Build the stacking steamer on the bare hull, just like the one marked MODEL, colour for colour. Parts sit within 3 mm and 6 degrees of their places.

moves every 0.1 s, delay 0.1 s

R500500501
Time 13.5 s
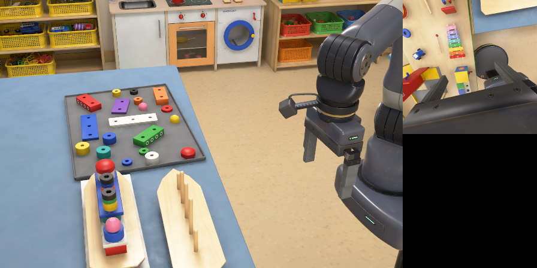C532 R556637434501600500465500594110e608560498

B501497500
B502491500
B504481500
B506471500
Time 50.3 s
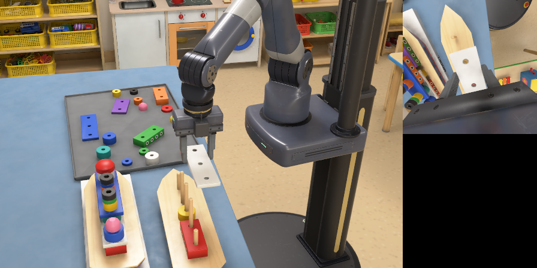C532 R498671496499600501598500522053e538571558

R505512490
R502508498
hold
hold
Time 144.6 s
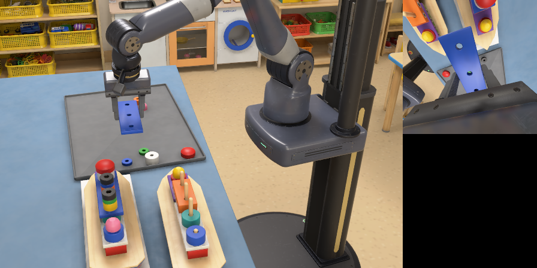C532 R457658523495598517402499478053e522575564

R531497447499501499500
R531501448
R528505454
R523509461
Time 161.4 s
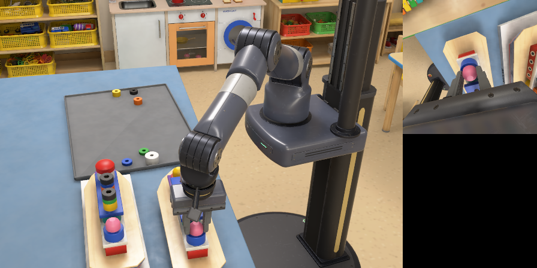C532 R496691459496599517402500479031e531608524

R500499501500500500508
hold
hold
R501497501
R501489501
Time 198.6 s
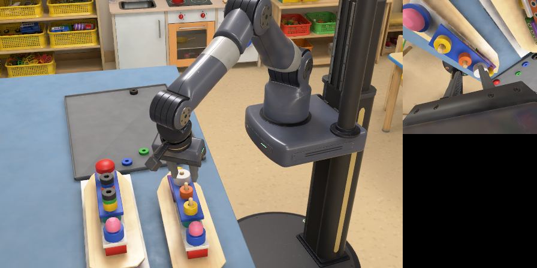C532 R488675494510594532405500532039e526589541

R482495546498503501500
R479502554497504501500
R478508558497505501500
R478511558497505501500
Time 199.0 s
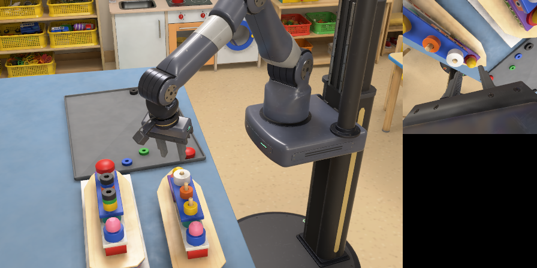C532 R479676516511596527407500538039e524580555

R478514558497505502500
R478515558497505502507
R478516557497506502500
R478517557497506502500
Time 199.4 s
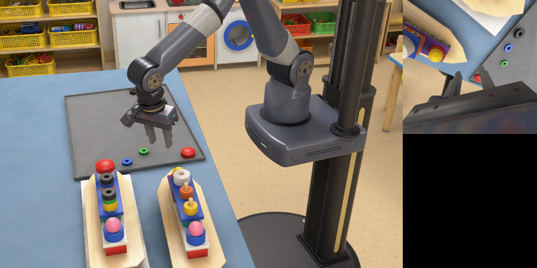C532 R469683541511597521411500545046e519576567

R478518558497505502500
R478519556498505502500
R479522554498505502500
R481524549498504502500
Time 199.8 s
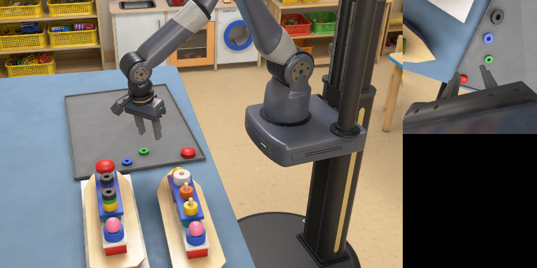C532 R458693567510598516415500553046e512577578

R485525540
R489524529500501501500
R494520516500501501500
R497515508
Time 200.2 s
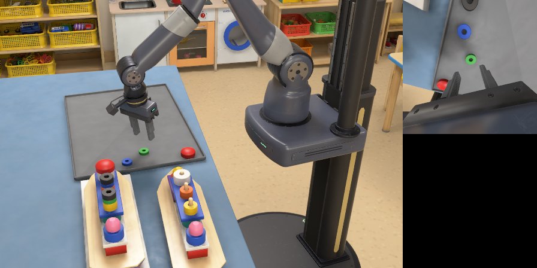C532 R454702578509599514416500555046e504582583

R500508503
hold
hold
hold
hold
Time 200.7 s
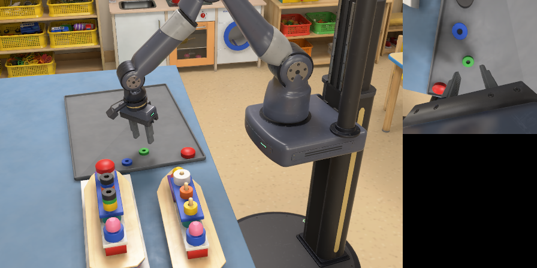C532 R454704579509599515416500555046e503583583

R500499500
R500499499
R501500499
hold
hold
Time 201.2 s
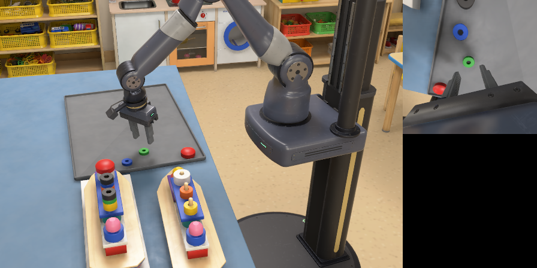C532 R454704578509598515416500555046e503583583

hold
R501506501
R501514501
R501520500
R500522500
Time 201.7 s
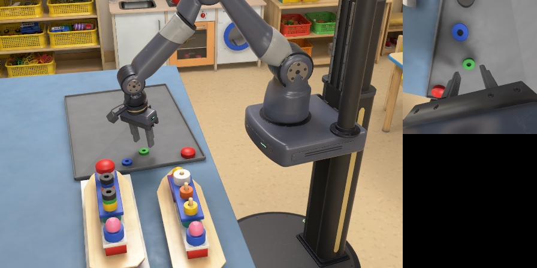C532 R454710578509598515416500555046e500586582

R500517500
R500511501
R501505501
hold
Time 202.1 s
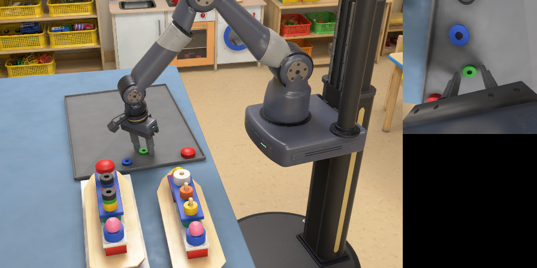C532 R454715578509598515416500555046e497589582

hold
R501499500500500500474
hold
hold
hold
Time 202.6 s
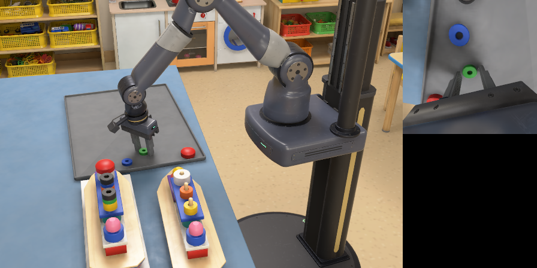C532 R454715578509598515416500555033e497589582

hold
hold
R500498501
R500490501
R501482500
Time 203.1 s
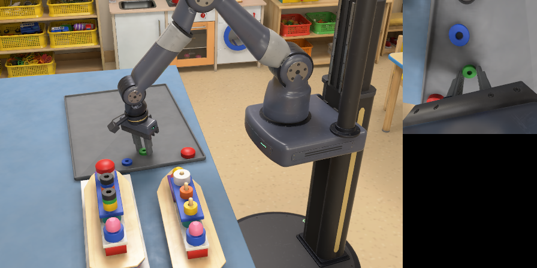C532 R454715578509598515416500555031e498588582

R504474494
R507468486
R510466476
R514468466
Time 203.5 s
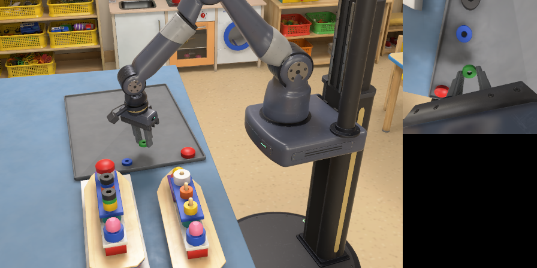C532 R455703574509599515416499555031e506581580

R517470457
R520472451
R521475448
R521478446
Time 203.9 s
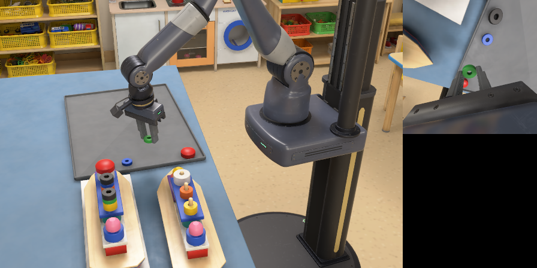C532 R463690554509598515416499555031e516576572

R521480445
R521481444
R521482445
R521483445
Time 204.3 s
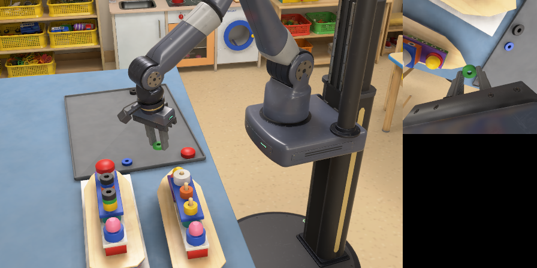C532 R472682530509598515416499555031e522576563

R522483445
R522482444
R521483444
R521485446
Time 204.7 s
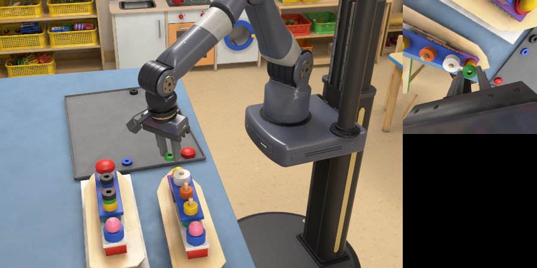C532 R482674505509598516416499554031e526580552

R521487445
R520491448
R517499456499500500500
R514506466
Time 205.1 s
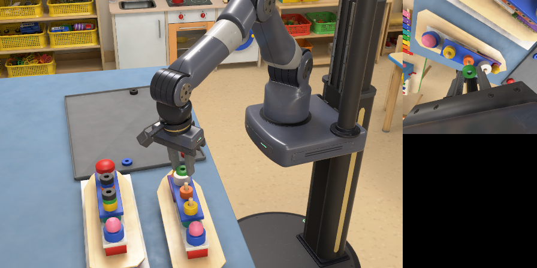C532 R490670482509598516416499554031e529588540

R508511481
R504511492
R501506499
hold
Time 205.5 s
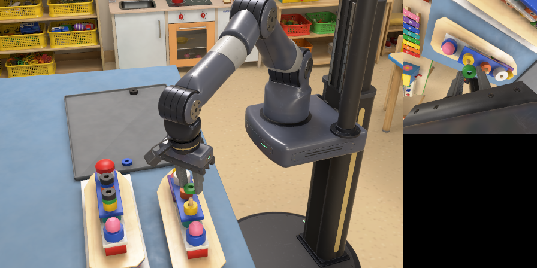C532 R494674474509598515416499554031e529592536

R500500501
hold
hold
R500500502
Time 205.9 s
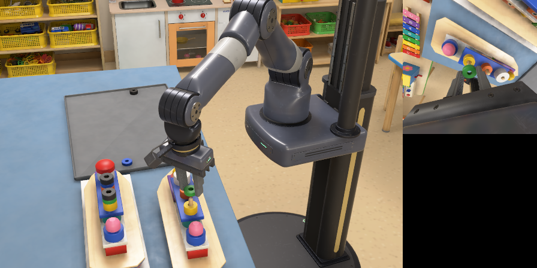C532 R493675474509598515416499554031e529593536

R500501501
R500503501
R500505501
R500505502
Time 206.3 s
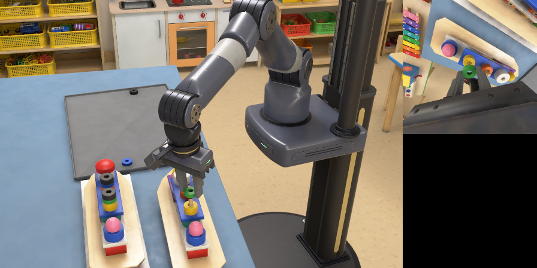C532 R493676474509598515416499554031e528593536

R501505502
R501506501
R501507501
R500508501
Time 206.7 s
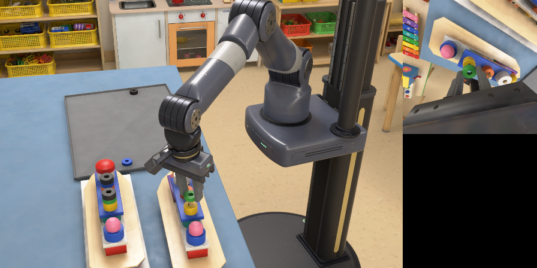C532 R493679474509598515416499554031e528594535

R500508501
R500508501
R501507501
R501504501
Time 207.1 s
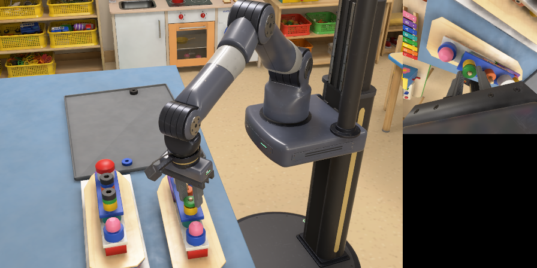C532 R493683474509598515416499554031e528595534

hold
hold
R500499501500500500510
R500499501500500500509
hold
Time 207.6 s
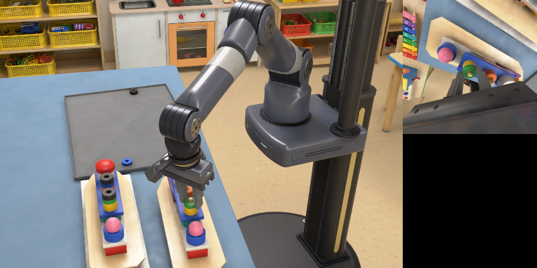C532 R493683474509598515416499554036e528595534

hold
R501494502
R501485502
R497478507
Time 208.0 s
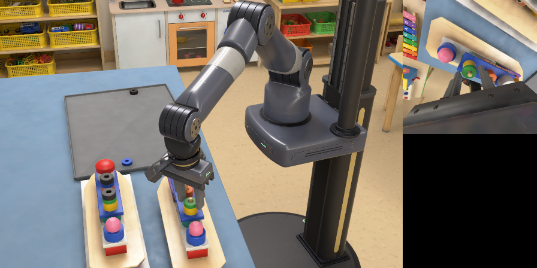C532 R493682474509598515416499554040e528594535

R492475516
R486478528
R479486539
R474494547
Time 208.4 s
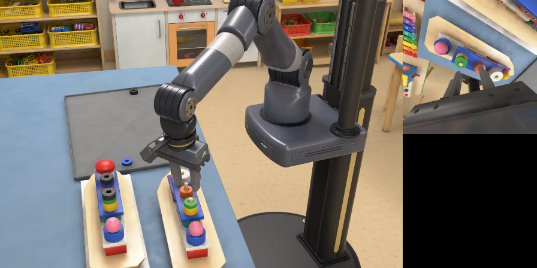C532 R489673482509599515416500554040e527587543

R470500555
R469505557
R468508559500500500500
R469510558
